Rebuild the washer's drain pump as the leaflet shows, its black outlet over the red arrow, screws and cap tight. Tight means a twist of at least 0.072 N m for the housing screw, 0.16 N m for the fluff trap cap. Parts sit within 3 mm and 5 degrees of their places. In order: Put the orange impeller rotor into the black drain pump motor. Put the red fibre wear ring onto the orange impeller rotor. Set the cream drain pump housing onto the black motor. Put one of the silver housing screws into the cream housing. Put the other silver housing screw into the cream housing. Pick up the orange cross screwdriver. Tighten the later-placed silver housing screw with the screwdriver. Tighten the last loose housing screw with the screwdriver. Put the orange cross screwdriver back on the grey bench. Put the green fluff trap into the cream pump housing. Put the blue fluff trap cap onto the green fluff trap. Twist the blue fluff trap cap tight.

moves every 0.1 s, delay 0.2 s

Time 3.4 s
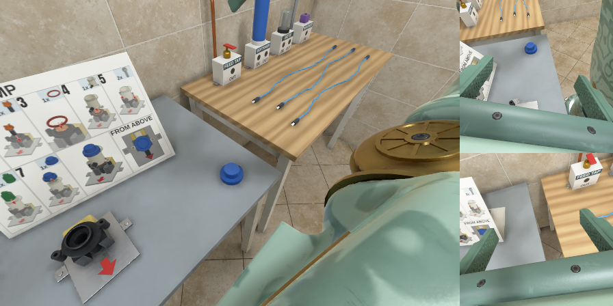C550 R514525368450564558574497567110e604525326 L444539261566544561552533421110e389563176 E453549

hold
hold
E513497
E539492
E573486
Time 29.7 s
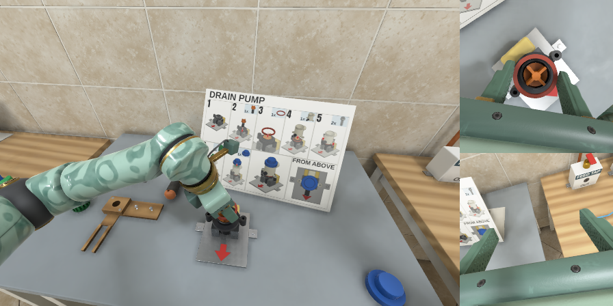C540 R619528301518564575598497480110e637529203 L501598323534592519548500412057e414570304 E508539

L500505499
L500505499
L500505499
L500505499
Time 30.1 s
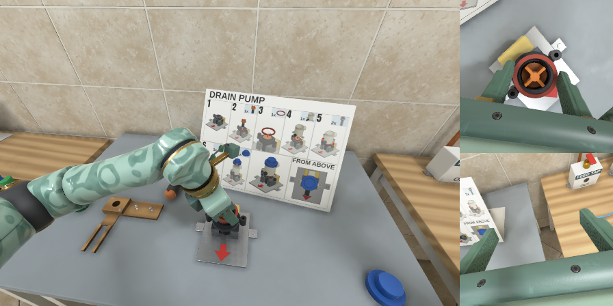C540 R619528301518564575598497479110e637529203 L502601323534592519548500412057e414572303 E508539

L500505500
L500505500
L500505499
L500505499
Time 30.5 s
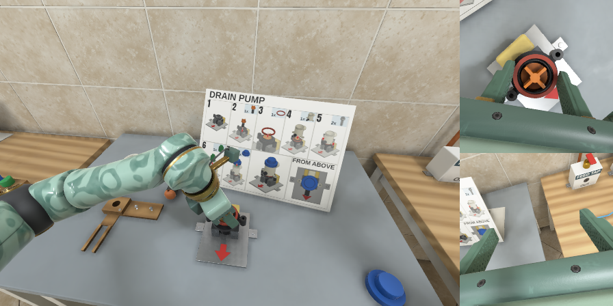C540 R619528301518564575598497479110e637529203 L502603323534592519548500412057e414573303 E508539

L500505499
L500506499
hold
L500500500
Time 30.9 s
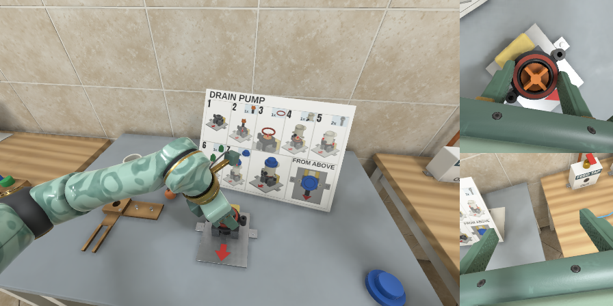C540 R619528301518564575598497479110e637529204 L502604323534592519548500412057e414574302 E508539

hold
hold
hold
hold
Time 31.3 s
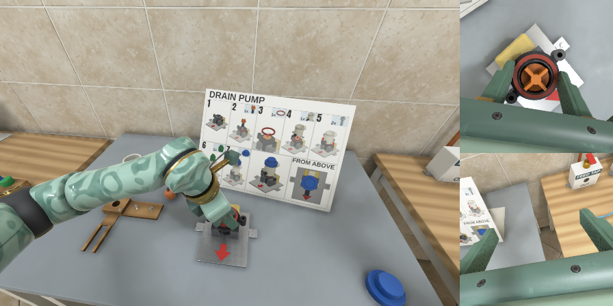C540 R619528301518564575598497480110e637529203 L502604323534592519548500412057e414574302 E508539

hold
L500500499499500500515
hold
L500500500500500500500
hold
